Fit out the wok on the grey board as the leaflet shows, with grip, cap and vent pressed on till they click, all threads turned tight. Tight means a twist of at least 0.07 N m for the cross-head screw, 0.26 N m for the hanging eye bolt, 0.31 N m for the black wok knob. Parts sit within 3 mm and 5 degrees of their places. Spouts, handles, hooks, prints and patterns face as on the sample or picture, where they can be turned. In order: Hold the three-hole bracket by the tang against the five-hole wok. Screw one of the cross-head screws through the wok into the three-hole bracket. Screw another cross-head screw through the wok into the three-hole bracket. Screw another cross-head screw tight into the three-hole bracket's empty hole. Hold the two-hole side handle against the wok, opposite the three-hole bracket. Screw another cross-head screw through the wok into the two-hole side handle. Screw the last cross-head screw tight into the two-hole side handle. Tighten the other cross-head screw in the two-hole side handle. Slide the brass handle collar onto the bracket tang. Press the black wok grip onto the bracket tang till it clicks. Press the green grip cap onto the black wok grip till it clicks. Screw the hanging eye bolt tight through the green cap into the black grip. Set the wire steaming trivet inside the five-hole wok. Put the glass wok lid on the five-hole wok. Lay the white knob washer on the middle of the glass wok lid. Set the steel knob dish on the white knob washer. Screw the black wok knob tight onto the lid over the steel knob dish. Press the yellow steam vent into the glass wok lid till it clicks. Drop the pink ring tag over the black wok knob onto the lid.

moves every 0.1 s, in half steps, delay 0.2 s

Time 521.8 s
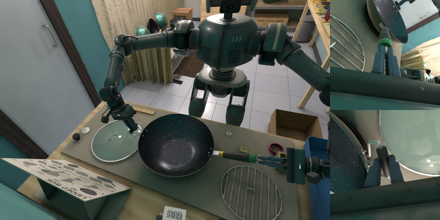C544 R445666387530594486414533538017e438595466 L568654330412527540516438577004e649622374

L498504500455514519500
L498504498436520529500
L498504498426524534500
L498504498419524535500
L498506498421524535500e502506502
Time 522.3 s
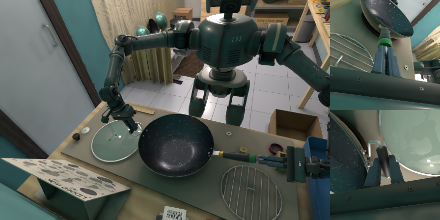C544 R445666387530594486414533538017e438595466 L568654330412527540532472590004e649624374

L498506498430522532500
L498504498443518525500
R502506498 L498504498466510514500
hold
hold
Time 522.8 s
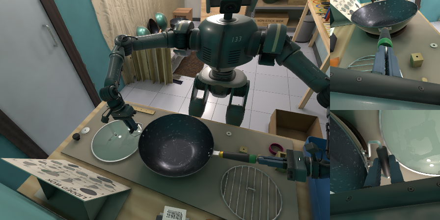C544 R445666387530594486414533538017e438595466 L568654330412527540548538579004e649626375

L498504498475508509500
L498504498449516522500
L498506498438518527500
L498504498441518525500
L498504498460512517500
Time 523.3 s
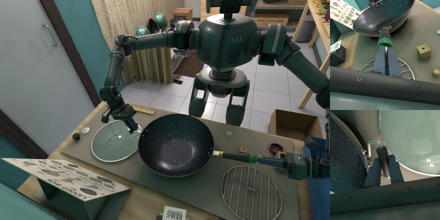C544 R445666387530594486414533538017e438595466 L568654330412527539547562562004e649627375

hold
hold
hold
L498504498498500500528
hold
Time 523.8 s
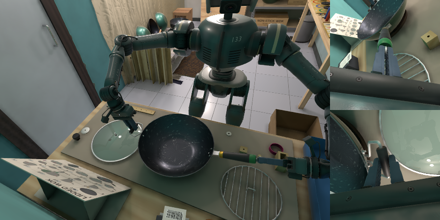C544 R445666387530594486414533538017e438595466 L568654330412527539544579543004e649629376

hold
hold
hold
hold
hold
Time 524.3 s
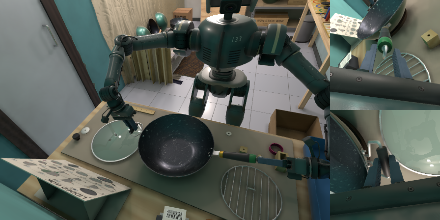C544 R445666387530594486414533538017e438595466 L568655330412528539544579543032e649629376

hold
L498500500513494493500
L498500500538486482500
L500500498564480471500
L500502498583474463500e501480494
L500502500594472457500
L500500500596470455500
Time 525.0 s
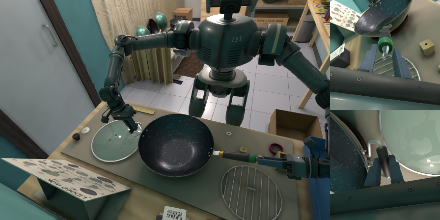C544 R445666387530594486414533538017e438595466 L568655330412528539547560565032e649628375

L500500500596470457500
L500500500596468457500
L500500498596468457500
L500500498594470457500
L500502498596470457500
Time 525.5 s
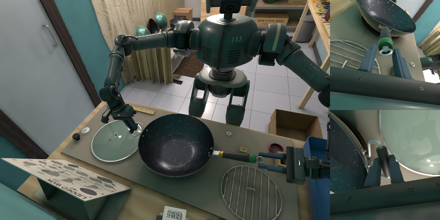C544 R445666387530594486414533538017e438595466 L568655330412527540531469590032e649624374

L500502500596470455500
L500502500596470455500e499480494
L500500500596470457500
L500500498596470457500
L500500498596470457500
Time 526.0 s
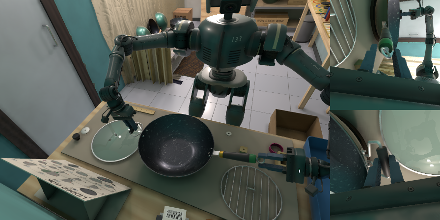C544 R445666387530594486414533538017e438595466 L568655330413527540486407533032e649620373

L500500500588472458500
L500502500575476464500
L498500498553482476500
L500500498525492489500
L500500500506498497500
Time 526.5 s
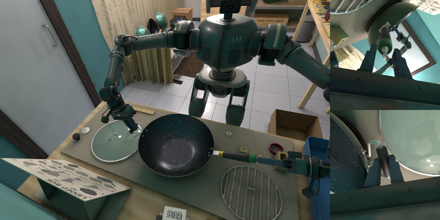C544 R445666387530594486414533538017e438595466 L568655330412527540455425451032e649617372

hold
hold
L500502500500500500497
hold
L500500500500500500497
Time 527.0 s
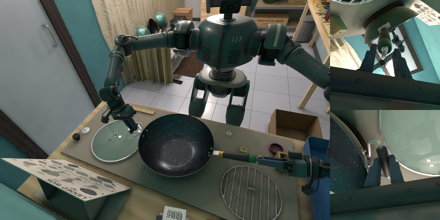C544 R445666387530594486414533538017e438595466 L568655330412527540454434441032e649617372

L498500498
L498500498500500500497
hold
L500502500500500500497
hold
